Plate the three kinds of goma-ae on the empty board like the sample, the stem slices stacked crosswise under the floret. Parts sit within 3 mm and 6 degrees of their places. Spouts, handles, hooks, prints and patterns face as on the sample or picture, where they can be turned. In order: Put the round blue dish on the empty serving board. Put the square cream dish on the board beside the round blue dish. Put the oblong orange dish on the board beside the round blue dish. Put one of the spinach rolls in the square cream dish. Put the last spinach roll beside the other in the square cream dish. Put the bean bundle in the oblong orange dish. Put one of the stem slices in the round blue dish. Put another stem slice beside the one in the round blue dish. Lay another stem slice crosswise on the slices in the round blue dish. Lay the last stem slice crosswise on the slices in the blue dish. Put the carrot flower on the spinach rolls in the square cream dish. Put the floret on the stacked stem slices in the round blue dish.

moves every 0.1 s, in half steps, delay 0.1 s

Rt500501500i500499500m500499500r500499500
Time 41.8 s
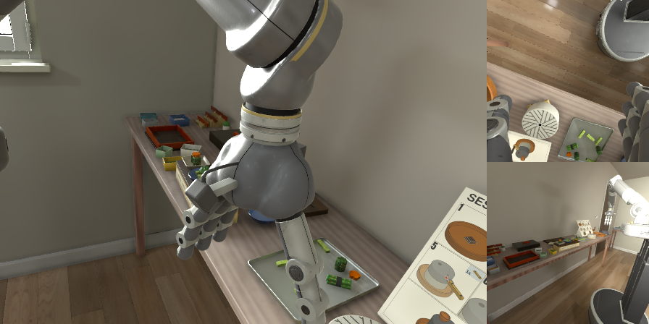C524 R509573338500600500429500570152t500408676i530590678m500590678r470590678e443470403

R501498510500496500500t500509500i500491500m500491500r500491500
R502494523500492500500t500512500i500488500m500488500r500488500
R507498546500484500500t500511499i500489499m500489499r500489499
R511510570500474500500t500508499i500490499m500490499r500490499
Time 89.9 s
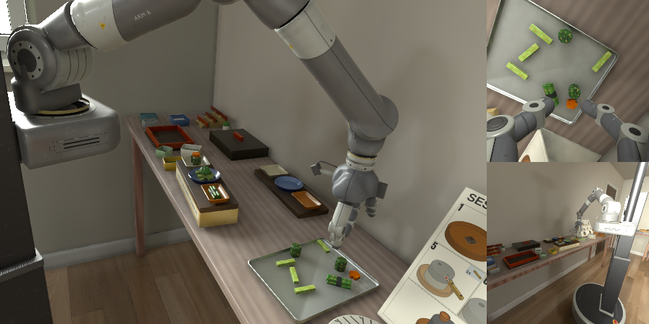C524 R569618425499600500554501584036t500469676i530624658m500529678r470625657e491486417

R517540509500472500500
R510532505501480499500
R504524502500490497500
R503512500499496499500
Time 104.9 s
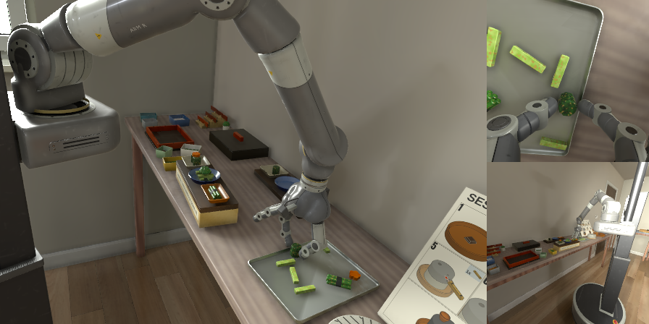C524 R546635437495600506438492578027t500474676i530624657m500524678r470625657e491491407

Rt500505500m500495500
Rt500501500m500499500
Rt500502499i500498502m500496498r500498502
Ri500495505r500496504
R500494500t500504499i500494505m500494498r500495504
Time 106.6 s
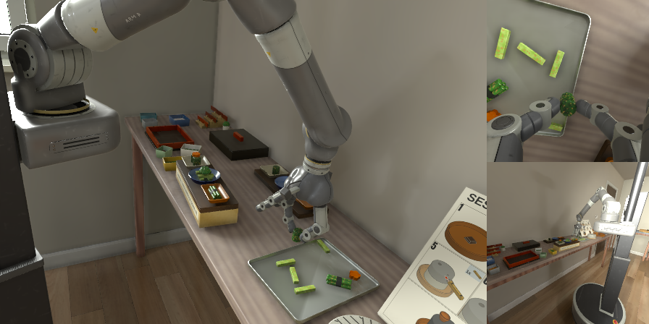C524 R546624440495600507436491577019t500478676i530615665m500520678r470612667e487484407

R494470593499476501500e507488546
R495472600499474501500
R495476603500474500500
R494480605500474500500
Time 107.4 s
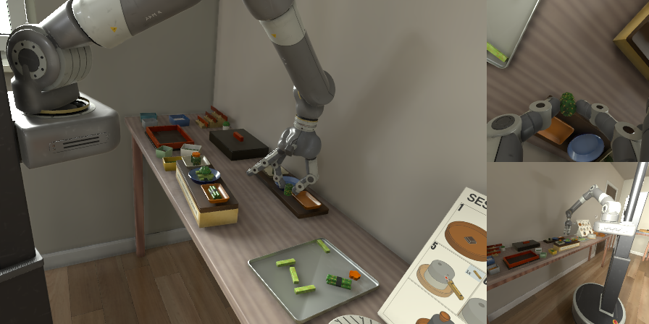C524 R544614482492600503413492548019t500478676i530615665m500520678r470612667e491483429

R494494605500472500500
R495496606500472500500
R495500606501472499500
R495500606501472499500
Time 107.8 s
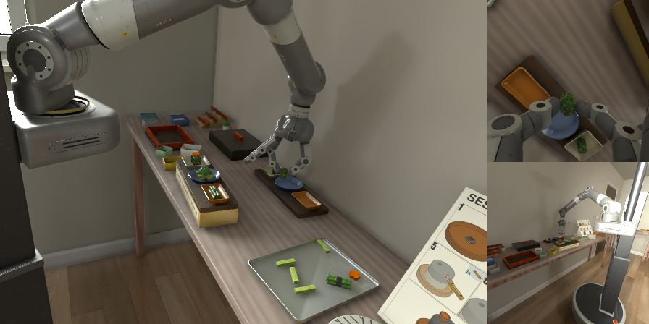C524 R542613505492600502404492528019t500478676i530615665m500520678r470612667e494488443

R494504605500472500500
R492508606500472500500
R494514605501474499500
R494516602501476499500
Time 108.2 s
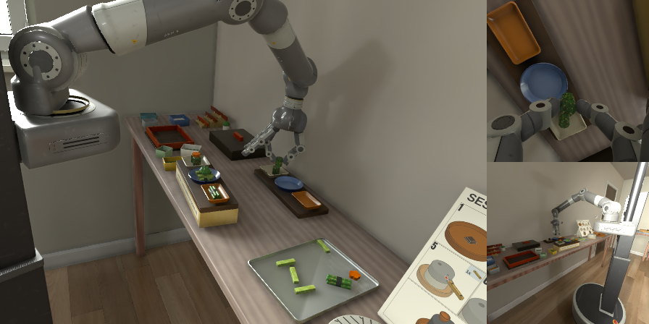C524 R541614528491600500401491506019t500478676i530615665m500520678r470612667e495496460

R496520592501478499500
R497522579501480499500
R498522554500486497500
R498518530
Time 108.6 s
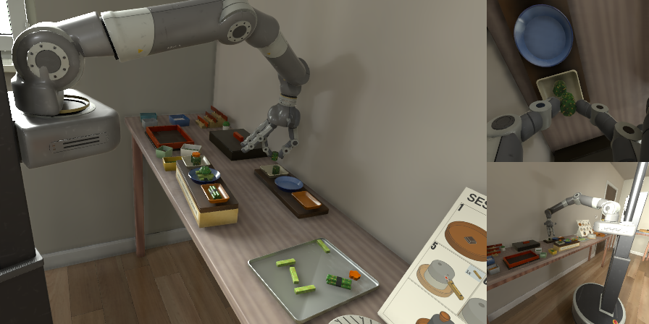C524 R540618549491600499401491489019t500478676i530615665m500520678r470612667e493509476

R500510511501498499500
hold
hold
hold
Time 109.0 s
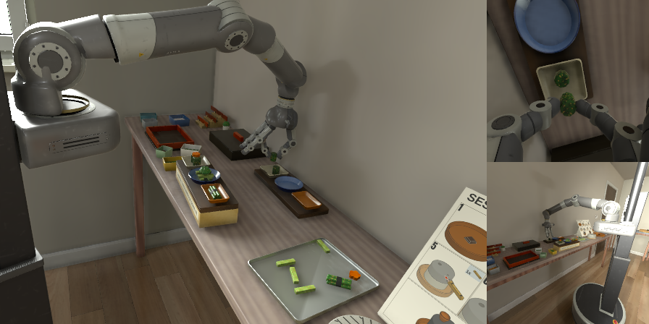C524 R540620553492600499401492486019t500478676i530615665m500520678r470612667e492512480

R500516497
R502534496e507524496
R503540497
R501536499
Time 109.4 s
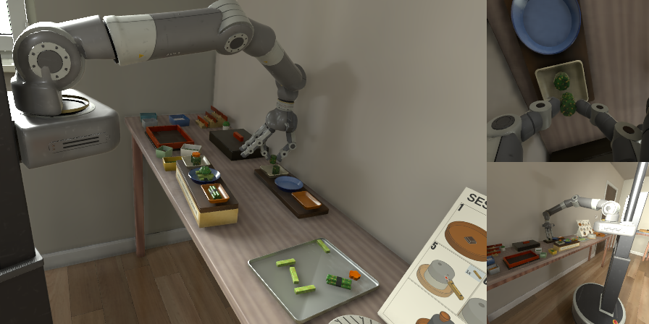C524 R540624552492600499401492486019t500478676i530615665m500520678r470612667e493515480

R497528500
R497520500
hold
hold
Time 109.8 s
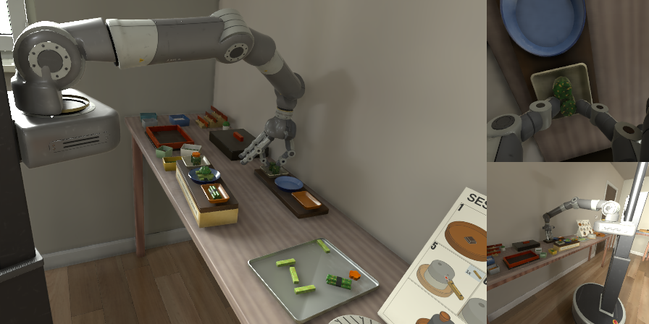C524 R540630552492600499401492486019t500478676i530615665m500520678r470612667e493519480

hold
R500500500
Rt500502499i500502498m500497499r500505496
Rt500501500i500501499m500499500r500502499
R500498500t500499500i500501500m500501500r500501500
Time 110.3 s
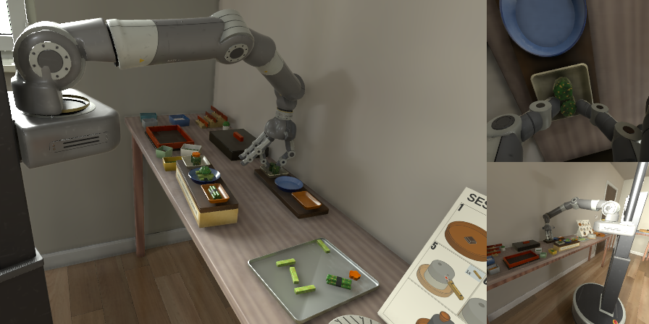C524 R540631552492600499401492486019t500478676i530614666m500520678r470612667e493519480

R499496499t500497500m500502500
R499496499t500496500m500504500
R500490500t500495500i500501500m500504500
R500482500i500501499r500503498
